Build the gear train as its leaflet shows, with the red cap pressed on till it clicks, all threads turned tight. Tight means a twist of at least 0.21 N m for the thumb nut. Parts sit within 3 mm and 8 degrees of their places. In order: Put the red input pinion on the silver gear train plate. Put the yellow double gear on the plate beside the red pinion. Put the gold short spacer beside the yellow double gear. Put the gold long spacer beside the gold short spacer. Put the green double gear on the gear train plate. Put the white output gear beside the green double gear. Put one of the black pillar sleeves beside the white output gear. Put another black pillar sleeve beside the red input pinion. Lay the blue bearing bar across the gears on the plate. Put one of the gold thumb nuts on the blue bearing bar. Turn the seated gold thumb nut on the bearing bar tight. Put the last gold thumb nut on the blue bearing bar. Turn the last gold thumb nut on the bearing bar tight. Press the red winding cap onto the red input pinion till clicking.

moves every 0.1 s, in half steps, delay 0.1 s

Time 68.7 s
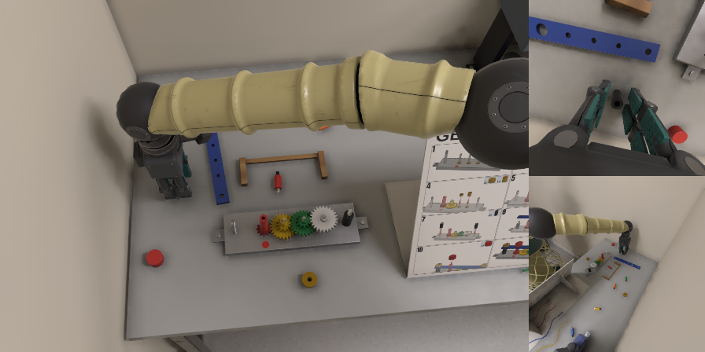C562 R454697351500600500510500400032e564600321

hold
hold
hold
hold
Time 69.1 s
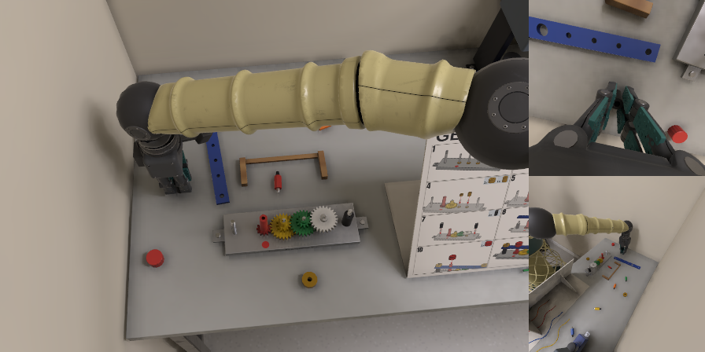C562 R454697351500600500510500400013e564600321

hold
R502480497e509492505
R509460492
R527448478
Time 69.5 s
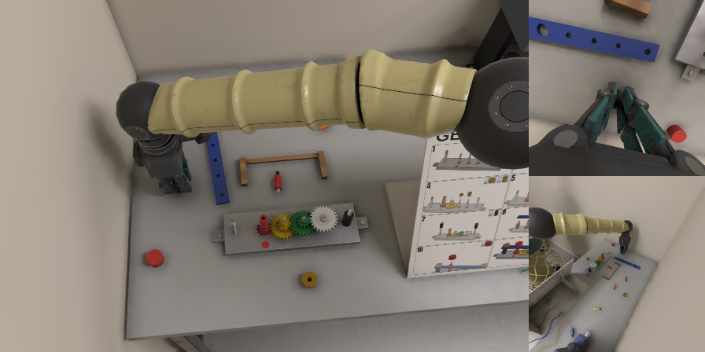C562 R454695350500600500510500400012e565599321

R547450461
R561450449
R566452443e570434518
R567454441
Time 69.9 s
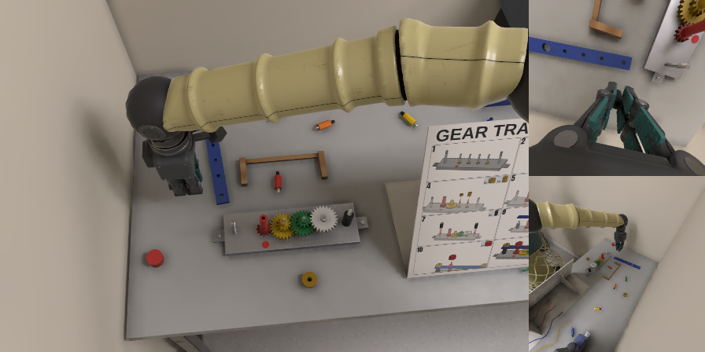C562 R463684343500600501510501400012e575585324

R566458443
R561466446
R552480454e545466505
R532500472
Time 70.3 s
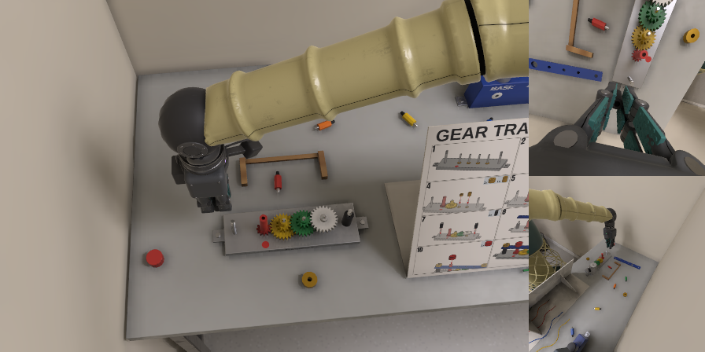C562 R476676332500600501510501400012e589571326

R514516488
R504514495
hold
hold
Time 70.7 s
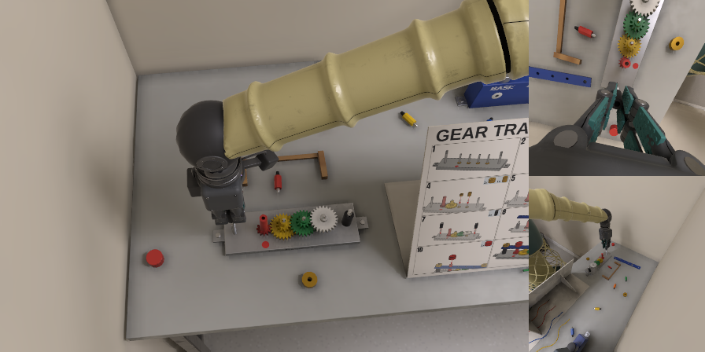C562 R482677327500600500510500400012e592570327

hold
hold
hold
hold
R500502500
